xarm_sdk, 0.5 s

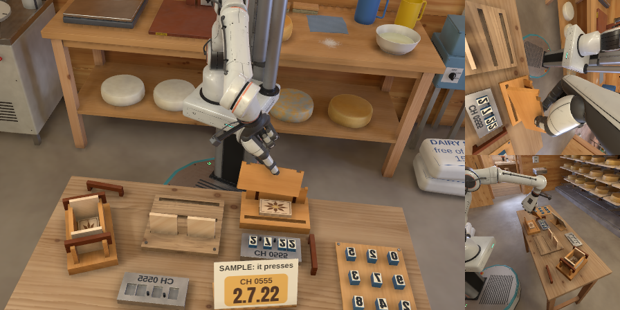R 503 385 220, -5 66 -75, -65 -59 -47, 0, tips 21 52 176, 23 78 178, 9 64 89, -14 61 79, -31 60 72. Base. Camera 1403 645 1074, -69 -30 -66, -44 90 6
arm.set_servo_cartesian([503.2, 384.8, 219.9, -147.8, 27.5, -31.7])
arm.set_gripper_position(0)
arm.move_thumb(20.9, 52.3, 176.4)
arm.move_index(22.9, 78.4, 178.1)
arm.move_middle(9.4, 64.4, 89.0)
arm.move_ring(-14.4, 61.1, 79.5)
arm.move_little(-31.5, 59.5, 71.8)
base.move(0.0, 0.0, 0.0)

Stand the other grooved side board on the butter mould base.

arm.set_servo_cartesian([493.6, 412.6, 149.1, -156.2, 40.3, -50.7])
arm.move_thumb(26.7, 88.3, 161.4)
arm.move_index(29.8, 43.5, 160.8)
arm.move_middle(9.4, 64.3, 88.7)
arm.move_ring(-14.9, 60.9, 78.8)
arm.move_little(-30.9, 59.5, 71.8)
base.move(0.1, -0.2, 0.0)
